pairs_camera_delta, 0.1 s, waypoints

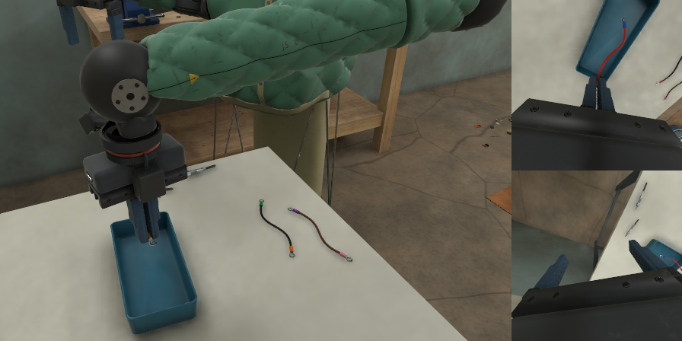R -306 -244 889, 0 84 55, 87 28 -41, 110. L -144 79 616, -1 84 55, 81 -31 49, 5. Camera 553, 0 -84 -55

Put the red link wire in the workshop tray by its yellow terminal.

R: position x=+0 y=+0 z=-1 | L: position x=-1 y=+32 z=+20 rotation rx=+0.1 ry=-0.4 rz=-0.6 grip=-5
